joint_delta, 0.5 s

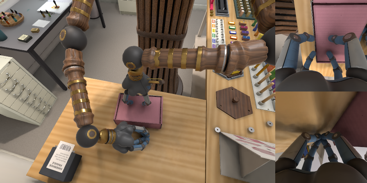R joints 18 53 -77 50 105 -74 -117, 699 64 28, -32 70 -64, -56 41 72, 1, tips 0 -11 178, 12 0 177, 0 10 177, -11 0 177. L joints 25 73 -109 110 68 -79 -37, 519 -17 87, -1 0 -100, 60 80 0, 71, tips 0 46 179, 45 1 178, -1 -44 178, -45 -1 179. Torso joints 431. Base. Camera 863 107 728, -50 -18 -85, -26 97 -5

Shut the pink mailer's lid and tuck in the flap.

R541511497540496476518499t500501500i500501500m500498499r501501499 L500508499508504502507502t500500500i501499501m502497500r498502501 B500500500
